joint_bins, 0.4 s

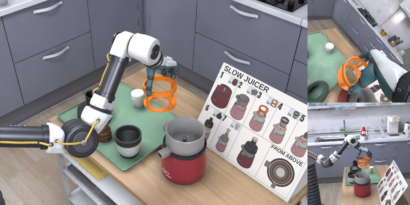R joints 57 44 82 39 -99 -2, 561 -520 268, 3 0 -100, 100 -9 3, 96, tips 15 -17 120, 21 103 125, 4 104 125, -13 101 122, -28 99 105. Torso joints 309. Base. Camera -437 -956 1049, 71 32 -62, 41 -91 0

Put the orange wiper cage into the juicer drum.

127 170 109 167 137 109 241 128 128 128 128 128 128 128 128 128 128 128 128 128 128 128 128 128 128 128
